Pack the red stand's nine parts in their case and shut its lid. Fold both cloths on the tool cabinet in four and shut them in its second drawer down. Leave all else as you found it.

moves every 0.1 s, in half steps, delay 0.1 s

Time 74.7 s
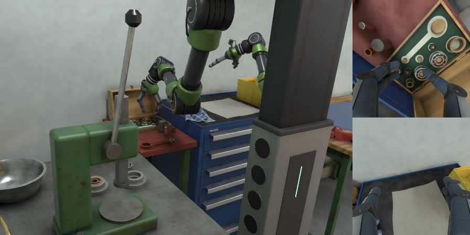C519 R570575695469564570591500541126t500425646i512574647m488574647e616593597 L477626637504600498407504537047t500532645i512468647m488468647e516588551

L575498469499540499500
L575502463499540499500
L573506459499540499500
L575508458500540497500
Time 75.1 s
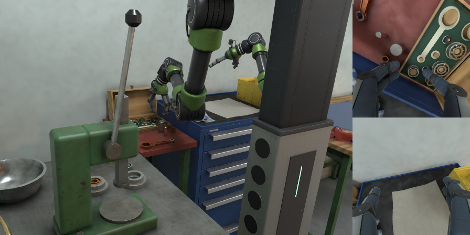C519 R570575695469564570591500541126t500425646i512574647m488574647e616593597 L489626633503600497417505556047t500532645i512468647m488468647e520592543

L573510459501540499500
L571516459501540499500
L557530465500532500500
L540546474500522500500
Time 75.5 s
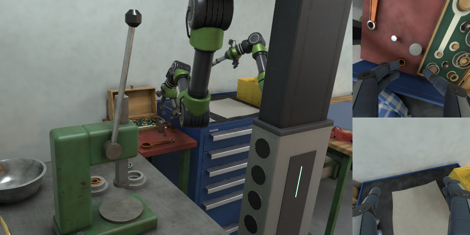C519 R570575695469564570591500541126t500425646i512574647m488574647e616593597 L501627627503600496432505573047t500532645i512468647m488468647e524595534

L525554485
L511552491
L504536496
hold
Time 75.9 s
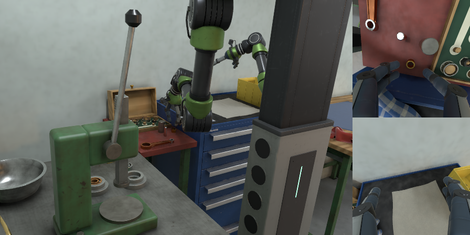C519 R570575695469564570591500541126t500425646i512574647m488574647e616593597 L506635624502600496439505579047t500532645i512468647m488468647e525596528

hold
hold
hold
L500502497t500496500i500504500m500504500
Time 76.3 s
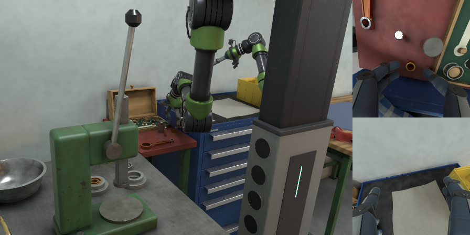C519 R570575695469564570591500541126t500425646i512574647m488574647e616593597 L506638623503600496439505579047t500532645i512468647m488468647e525596527

L500508497i500505500m500505500
L500514497t500496500i500505500m500505500
L500518497t500496500i500505500m500505500
L500520497501502499500t500496500i500504500m500504500
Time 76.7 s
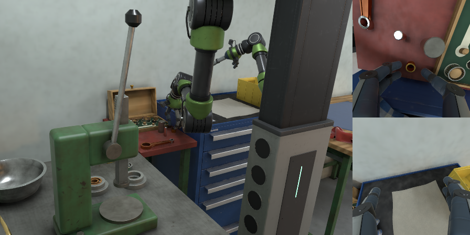C519 R570575695469564570591500541126t500425646i512574647m488574647e616593597 L506639623503600496439505579039t500529645i512473647m488473647e525596527

L500522497i500503499
L500518497i500502500
L500514497t500496499i500504499m500504499
L500510497t500501500i500499500m500501500
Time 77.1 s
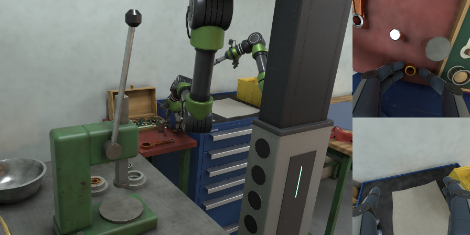C519 R570575695469564570591500541126t500425646i512574647m488574647e616593597 L506642623503600496440505580032t500525645i512476646m488476647e526596526

Lt500496499i500503499m500503499
Lt500501501i500499501m500499501
L500498497500500500500
hold
hold
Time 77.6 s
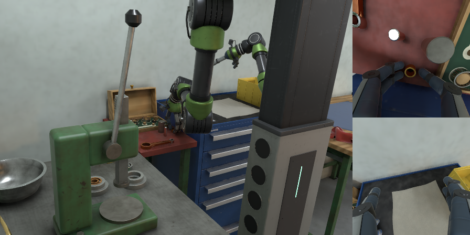C519 R570575695469564570591500541126t500425646i512574647m488574647e616593597 L506643623503600496440505580030t500524645i512477647m488477647e526596526

Lt500496500i500505500m500505500
Lt500495500i500506500m500506500
Lt500495500i500506500m500506500
Lt500495500i500506500m500506500
Lt500495500i500506500m500506500
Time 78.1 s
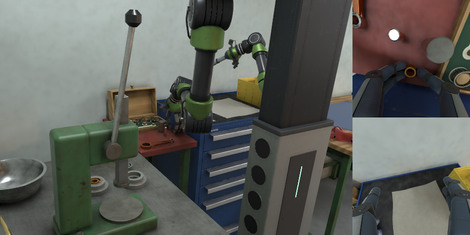C519 R570575695469564570591500541126t500425646i512574647m488574647e616593597 L506643623503600496440505580021t500520645i512482647m488482647e526596526

Lt500495500i500506500m500506500
Lt500500499i500503500m500501500
Lt500496498i500504498m500505498
Lt500491497i500506497m500507497
